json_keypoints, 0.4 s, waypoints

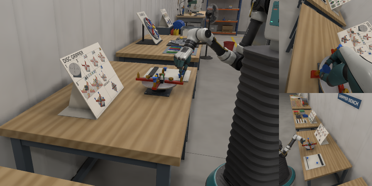R 444 -199 945, 9 1 -100, 84 54 8, 1, tips 16 36 124, 16 59 125, 7 45 63, -10 43 56, -22 42 51. Base. Camera 1010 991 1327, -25 -90 -36, -97 26 1
{"arm": {"points": [433.6, -200.6, 1064.1, 435.1, -204.7, 943.7, 453.1, -193.1, 945.4], "thumb": [15.6, 35.6, 123.8], "index": [15.7, 59.3, 125.0], "middle": [6.5, 44.8, 62.8], "ring": [-10.1, 43.0, 55.6], "little": [-22.1, 41.8, 50.7]}, "base": [0.0, 0.0, 0.000]}

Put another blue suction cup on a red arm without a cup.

{"arm": {"points": [436.1, -200.9, 1061.8, 437.0, -203.9, 941.4, 453.8, -193.0, 943.0], "thumb": [17.1, 45.7, 120.7], "index": [16.6, 50.7, 122.2], "ring": [-10.2, 43.2, 55.6], "little": [-21.8, 41.8, 50.6]}}
